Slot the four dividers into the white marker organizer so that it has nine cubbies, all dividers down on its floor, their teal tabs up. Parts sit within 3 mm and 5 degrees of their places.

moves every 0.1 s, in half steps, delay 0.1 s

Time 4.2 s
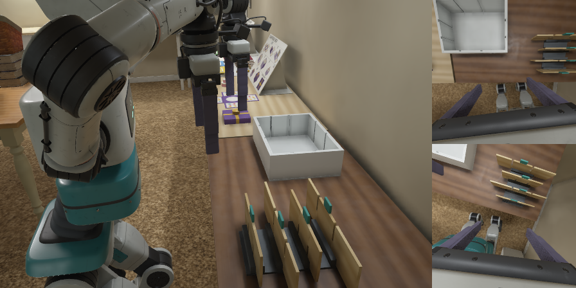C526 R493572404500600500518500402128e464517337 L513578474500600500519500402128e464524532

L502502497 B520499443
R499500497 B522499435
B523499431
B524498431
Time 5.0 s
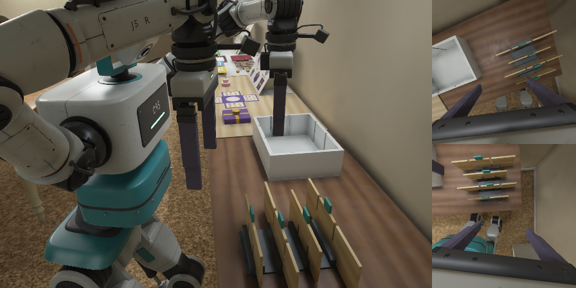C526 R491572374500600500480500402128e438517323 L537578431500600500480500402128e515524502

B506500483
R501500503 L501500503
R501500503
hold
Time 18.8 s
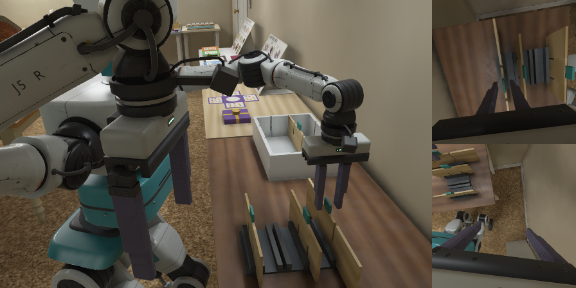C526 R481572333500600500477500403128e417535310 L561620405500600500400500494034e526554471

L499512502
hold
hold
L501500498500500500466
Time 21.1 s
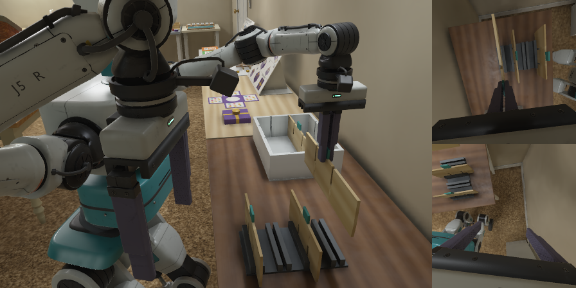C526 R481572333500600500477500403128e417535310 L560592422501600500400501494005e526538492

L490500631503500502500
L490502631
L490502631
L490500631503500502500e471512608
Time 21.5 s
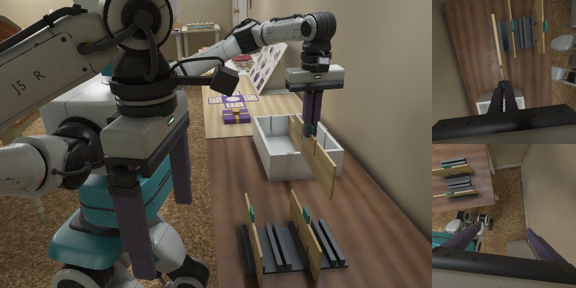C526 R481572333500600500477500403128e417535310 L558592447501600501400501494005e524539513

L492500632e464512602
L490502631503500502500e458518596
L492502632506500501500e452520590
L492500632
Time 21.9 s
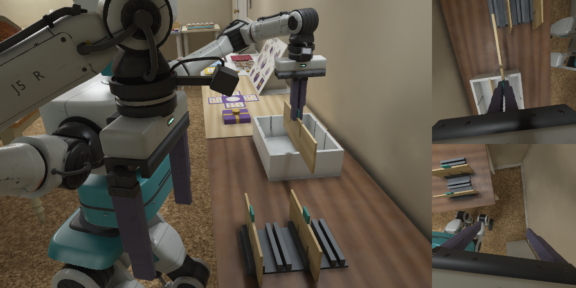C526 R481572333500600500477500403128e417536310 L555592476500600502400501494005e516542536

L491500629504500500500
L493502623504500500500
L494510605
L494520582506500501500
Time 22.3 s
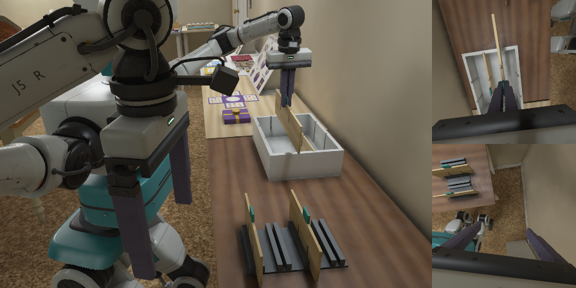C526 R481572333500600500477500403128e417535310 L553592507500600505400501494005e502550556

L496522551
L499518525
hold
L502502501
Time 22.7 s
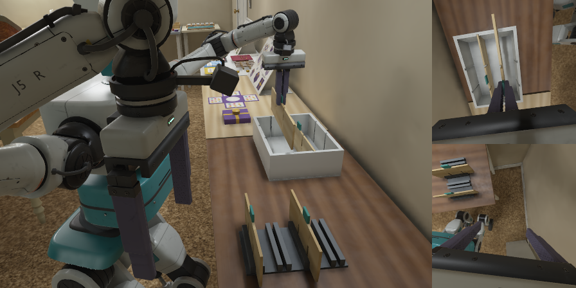C526 R481572333500600500477500403128e417535310 L552596517500600507400500494005e499553559

L500500500
hold
L500500500
L501504498
L501512498
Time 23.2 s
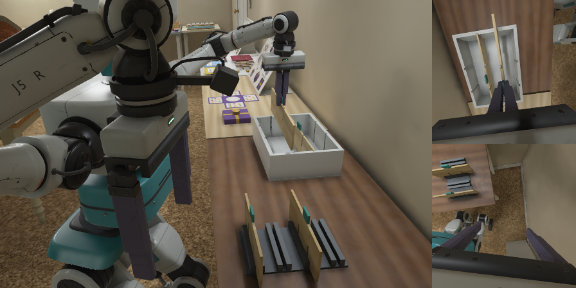C526 R481572333500600500477500403128e417535310 L552597517500600507400500494005e499553559

L501516503
L500518504
L501522503e491502507
L501524503
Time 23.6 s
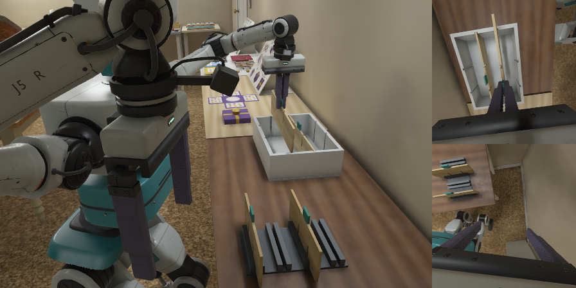C526 R481572333500600500477500403128e417535310 L552600517500600508400500494005e498555559

L499522502497500501500
L498522503
L500526504496500500500
L500530504494500499500
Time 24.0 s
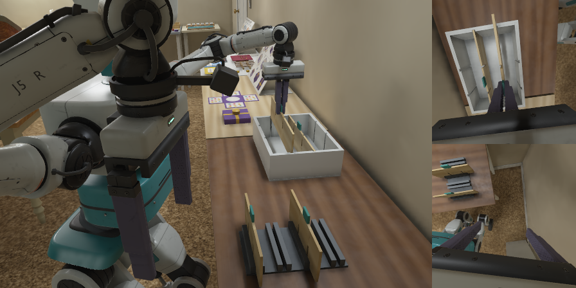C526 R481572333500600500477500403128e417535310 L552606518500600506400500494005e496557561

L500532504491500499500
L501534503491500499500
L500538500
L500542500
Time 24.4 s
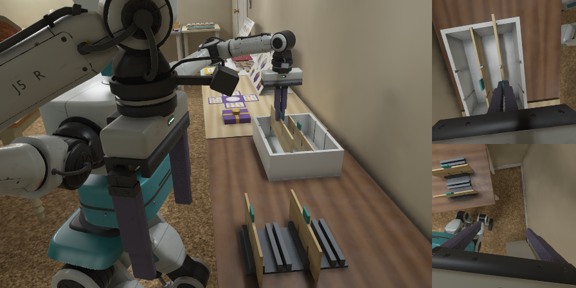C526 R481572333500600500477500403128e417535310 L552614519500600500400500494005e493560564

L500542500
L500538500
L500530500
L500520500
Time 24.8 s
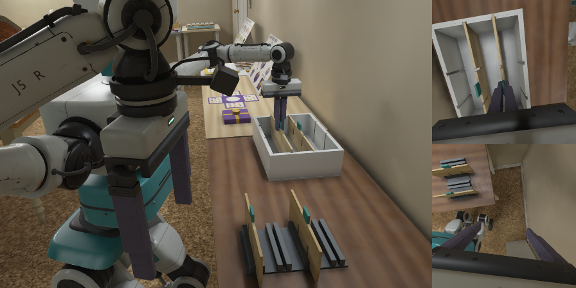C526 R481572333500600500477500403128e417535310 L552622519500600500400500494005e493562564

L500510500
hold
hold
L500500500
hold
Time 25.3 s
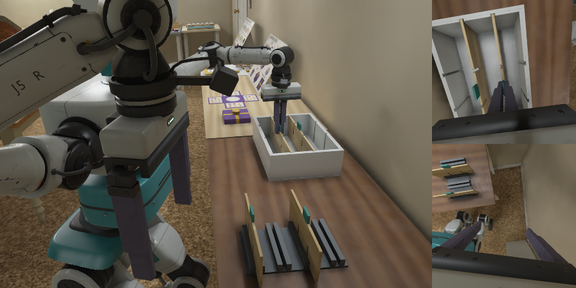C526 R481572333500600500477500403128e417535310 L552624519500600500400500494005e493562564

hold
hold
L500500500500500500517
hold
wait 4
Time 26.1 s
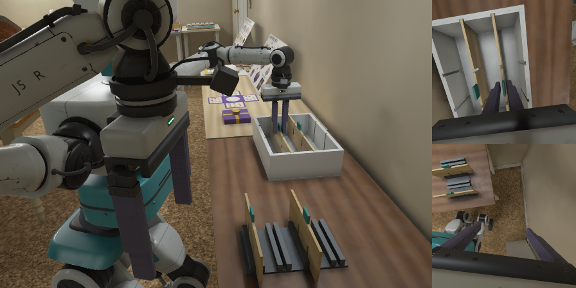C526 R481572333500600500477500403128e417535310 L552624519500600500400500494022e493562564

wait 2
L500488500500500500512
L499472497
L495446488
L492430474
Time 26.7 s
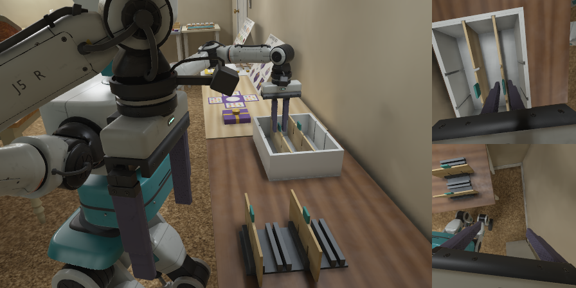C526 R481572333500600500477500403128e417535310 L552619518500600500400500494023e493561564

L483444446
L474472418
L467490395e541472466
L462498383
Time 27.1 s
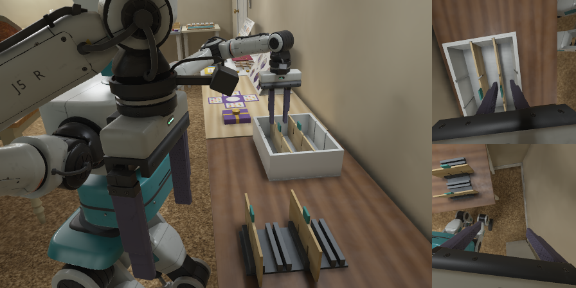C526 R481572333500600500477500403128e417535310 L548610507501600500400501494034e498558560

L461500377
L460500374
L460500374e558472425
L460500374e555470414
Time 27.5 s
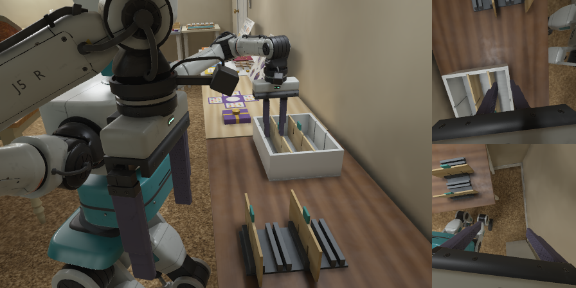C526 R481572333500600500477500403128e417535310 L539609477500600501400501494034e514550543

L460500374e551472405
L462502375e545474396
L463502374e538480392
L461500373e528482384
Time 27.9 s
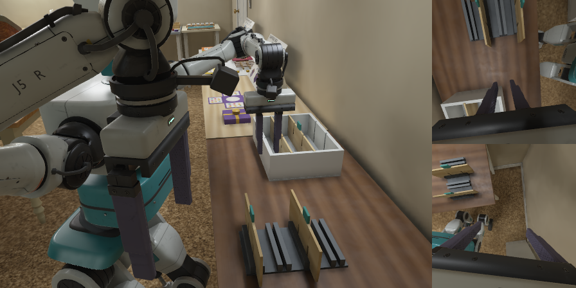C526 R481572333500600500477500403128e417535310 L531609450500600501400500494034e524544520

L460500374e519484381
L463498374e510488381
L462500375e499492379
L464502379e489496385
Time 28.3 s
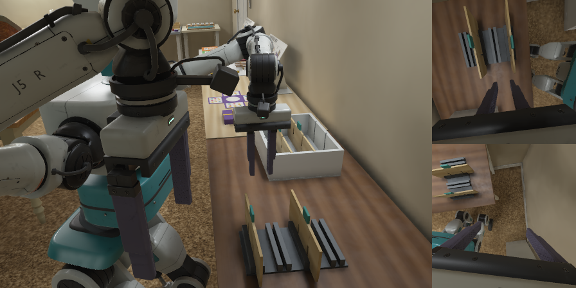C526 R481572333500600500477500403128e417535310 L523609425500600501400500494034e527541499

L470504397e485502403
L478506420e485506426
L487512451e490506457
L496516475
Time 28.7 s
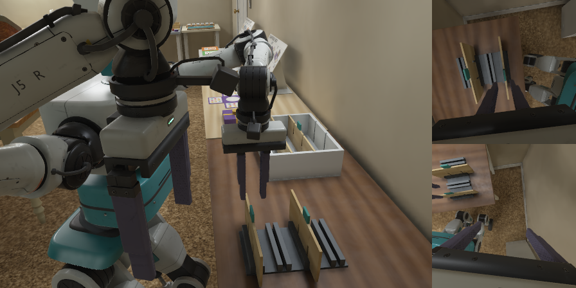C526 R481572333500600500477500403128e417535310 L516610403500600501400500494034e524541477

L501510491
hold
hold
L500516500
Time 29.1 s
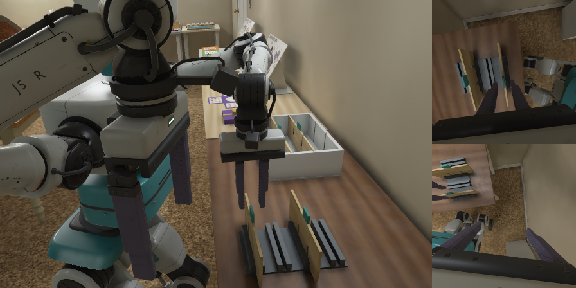C526 R481572333500600500477500403128e417535310 L516612400500600501400500494034e524542474

L503532499
L503542499
L500542500
L500536500
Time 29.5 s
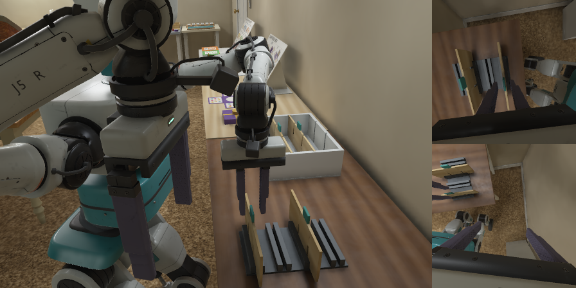C526 R481572333500600500477500403128e417535310 L516618400500600500400500494034e525545474

L500524500
L500512500
hold
L500500500
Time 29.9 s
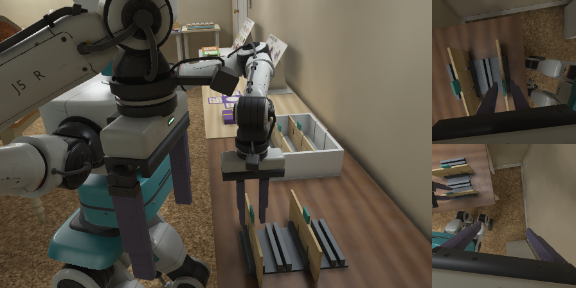C526 R481572333500600500477500403128e417535310 L516624400500600500400500494034e525548474

L500500500500500500466
hold
hold
hold
hold
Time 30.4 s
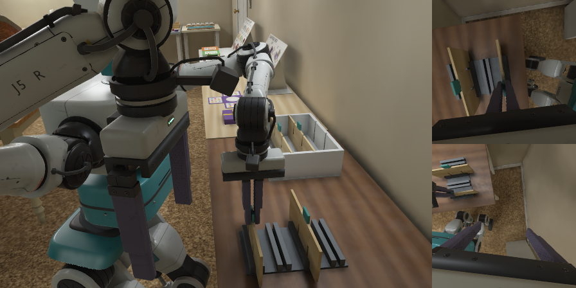C526 R481572333500600500477500403128e417535310 L516624400500600500400500494006e525548474

hold
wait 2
L500486500
L500468500
L502436501e490464508
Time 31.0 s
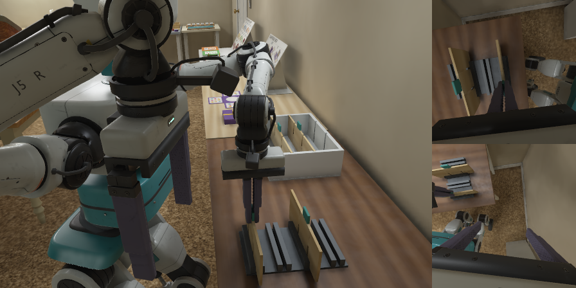C526 R481572333500600500477500403128e417535310 L516621400500600500400500494005e525547474

L501408505500498500500e487452511
L508394518500492500500e487450522
L515396537500484500500e489452538
L526418566500472500500e497460563
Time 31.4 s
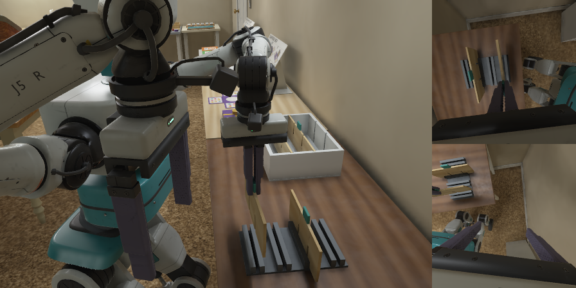C526 R481572333500600500477500403128e417535310 L517602402500600500401500490005e523539476

L539446592500460500500e505472591
L546474611502452501500e505486605
L551492618502450501500e501498612
L550500620500448500500e495504615
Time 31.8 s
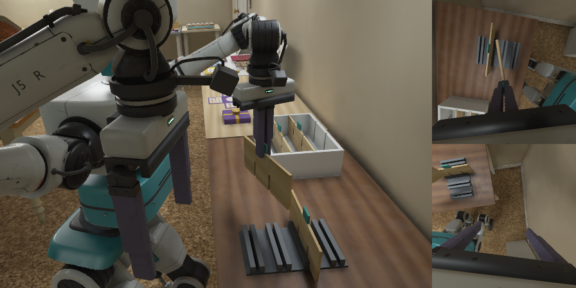C526 R481572333500600500477500403128e417535310 L527592427501600499411500455005e523532502

L551500623501448498500e487508613
L551500623501448498500e479512606
L551502623501448498500e472516599
L552500621502448497500e466518594
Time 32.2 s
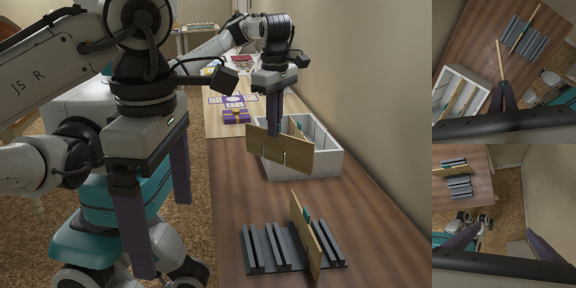C526 R481572333500600500477500403128e417535310 L537592450502600499432501427005e520534521

L552500621502448497500e464520585
L554500622500448496500e461522579
L554500622499450495500e459526573
L552500621499450495500e460528565
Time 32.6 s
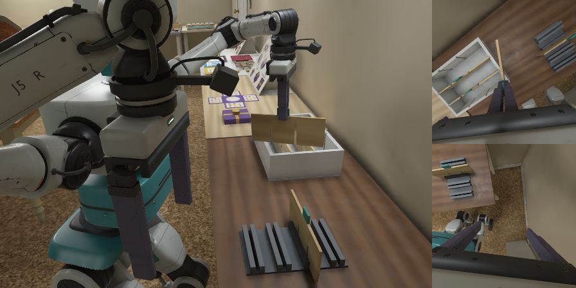C526 R481572333500600500477500403128e417535310 L548592478505600500465501406005e511539541

L550500615499450495500e462526552
L544500598500458496500e471522538
L533502578499468497500e478516526
L521506547499480497500
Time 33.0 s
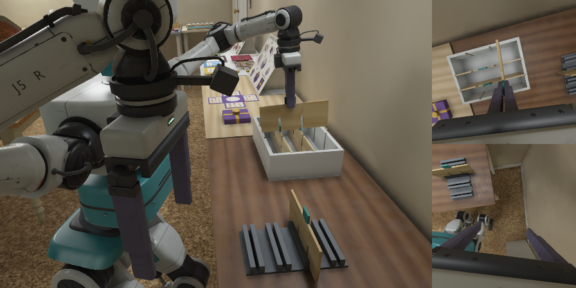C526 R481572333500600500477500403128e417535310 L557592501508600500499500400005e503545553

L512510523501490498500
L505508508
hold
L500500500501500498500
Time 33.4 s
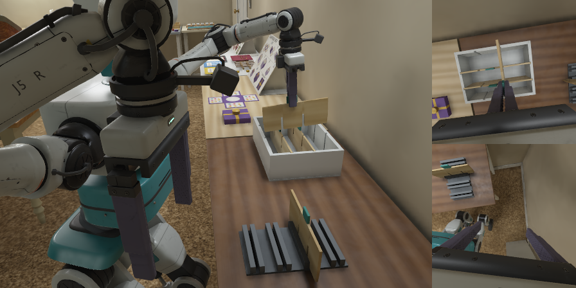C526 R481572333500600500477500403128e417535310 L560594506508600501506500400005e501547555

hold
hold
L501508498
L501518498498500499500
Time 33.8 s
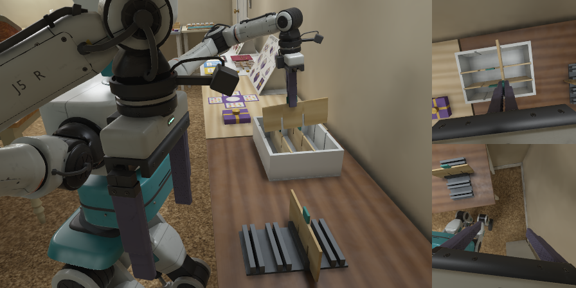C526 R481572333500600500477500403128e417535310 L560594506509600501506501400005e501547555

L500522500
L497522501
L500520500
L503520499
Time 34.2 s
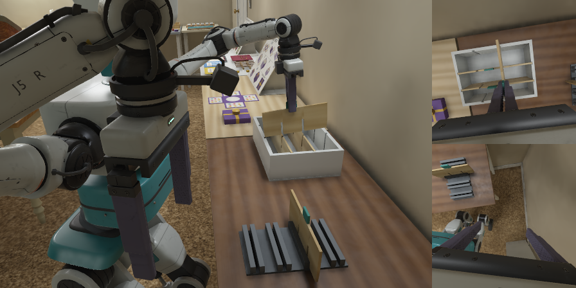C526 R481572333500600500477500403128e417535310 L560599506509600500506500400005e500549556

L504522500
L504524500
L504522500
L504522500
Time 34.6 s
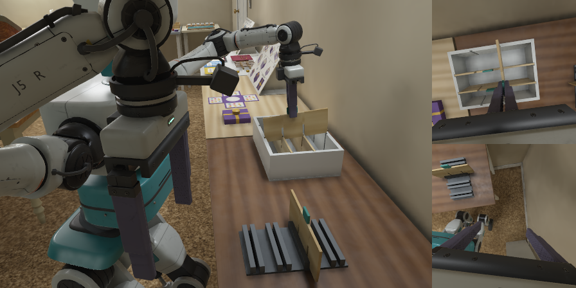C526 R481572333500600500477500403128e417535310 L561604506509600500506500400005e501551557

L504524500500500504500
L504528500498500511500
L507530500500500512500
L504532500500500512500
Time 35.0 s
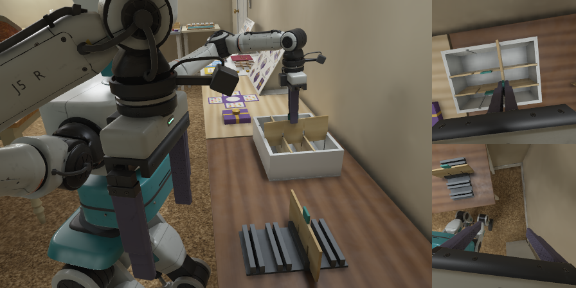C526 R481572333500600500477500403128e417535310 L562611506503600500506500400005e503552555

L503536499
L502542501e502506501
L500542500
L500538500
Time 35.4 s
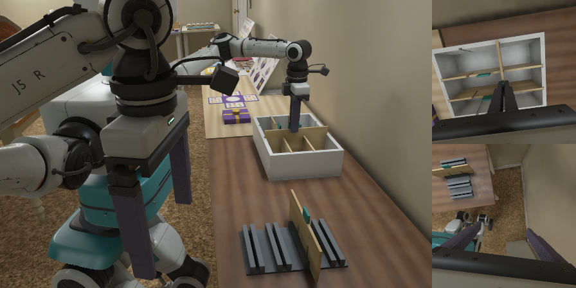C526 R481572333500600500477500403128e417535310 L562618506500600500506500400005e505553554

L500532500
L500522500
hold
L500504500
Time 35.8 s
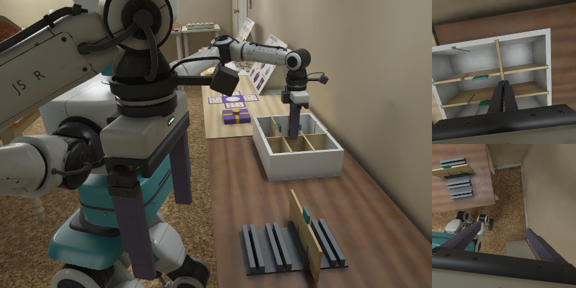C526 R481572333500600500477500403128e417535310 L562624506500600500506500400005e505555555

hold
hold
L500500500
hold
hold
hold
L500500500500500500517
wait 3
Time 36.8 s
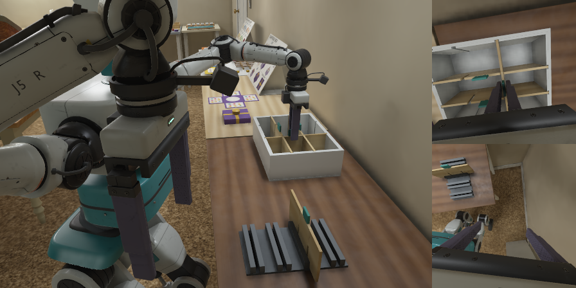C526 R481572333500600500477500403128e417535310 L562624506500600500506500400022e505555555

hold
hold
L500488500500500500512
L499472497
L497446489500504500500
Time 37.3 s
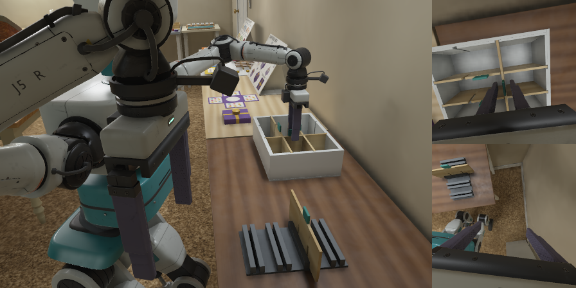C526 R481572333500600500477500403128e417535310 L562622506500600500506500400034e505555555

L497428473500512500500
L492444442500524500500
L486472413500536500500e532472458
L483490390500546500500e542476444
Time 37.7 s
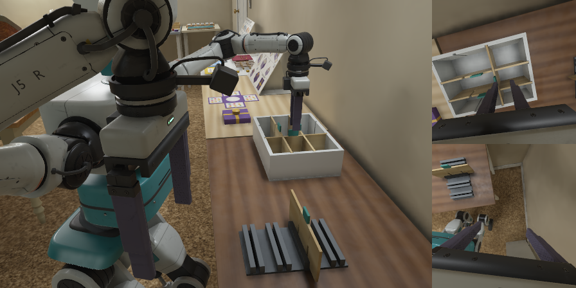C526 R481572333500600500477500403128e417535310 L561610497500600500493500400034e507551551

L481496378500550500500e548478431
L478502371500552500500e548482422
L479500370500554500500e546484413
L481500371498554499500e542490409
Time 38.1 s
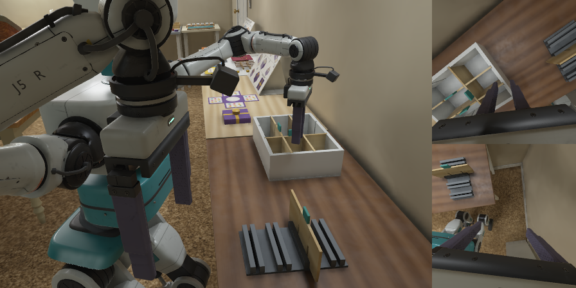C526 R481572333500600500477500403128e417535310 L556609466500600501451501413034e520545531

L481500371497552501500e536492403
L480500372499552502500e530494394
L481500371498554499500e523498390
L481500371498554499500e515504388
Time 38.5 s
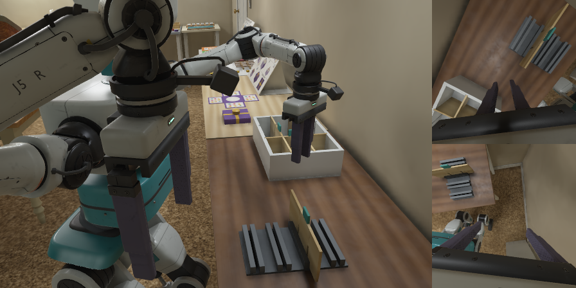C526 R481572333500600500477500403128e417535310 L553609441499600501424500436034e526544514

L480500372498552499500e506506383
L480500372498552499500e495508381
L482500376498550499500e486510382
L486504394498544499500
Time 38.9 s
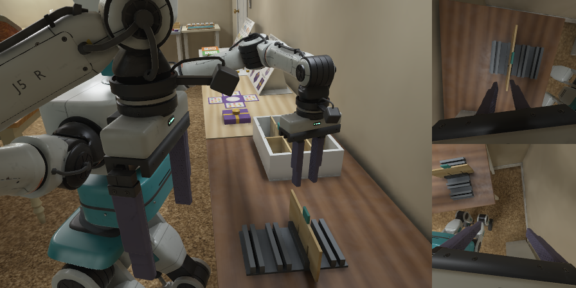C526 R481572333500600500477500403128e417535310 L548609409499600501403499476034e527546480

L488508418497534498500
L494514450497520498500
L502514478499508497500
L502510492
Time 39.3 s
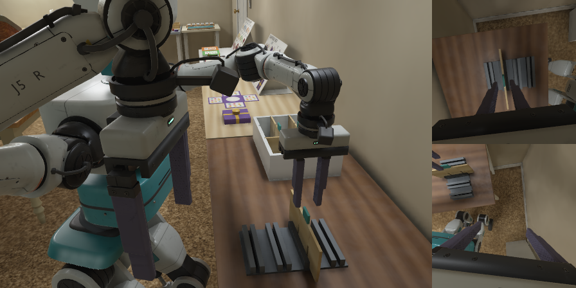C526 R481572333500600500477500403128e417535310 L546612397500600500400500493034e524549468

hold
L502500501498500499500
hold
hold
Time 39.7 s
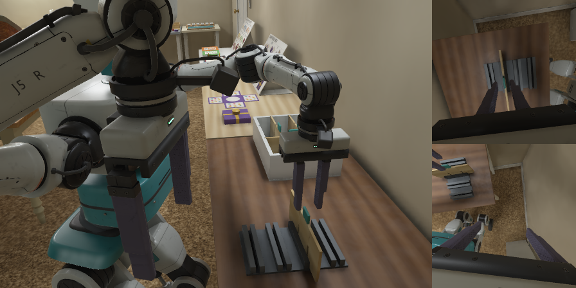C526 R481572333500600500477500403128e417535310 L546612397500600500400500493034e524549468

L500516500
L500532500
L499542502
L499544502
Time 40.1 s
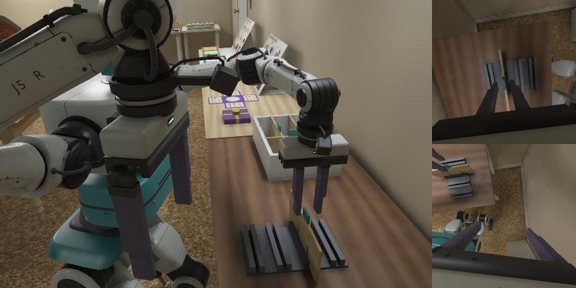C526 R481572333500600500477500403128e417535310 L546618397500600500400500493034e525552469

L500536500e503512499
L500524500
L500510500500502500500
L500504500
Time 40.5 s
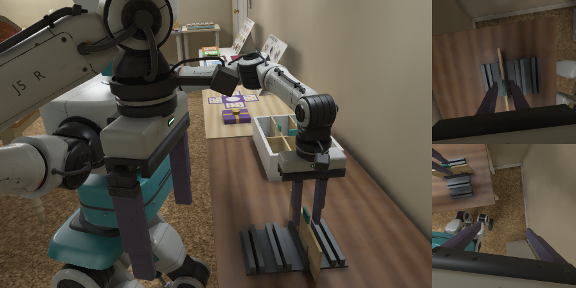C526 R481572333500600500477500403128e417535310 L546624397500600500400500494034e525554469

hold
L500500500500500500466
hold
hold
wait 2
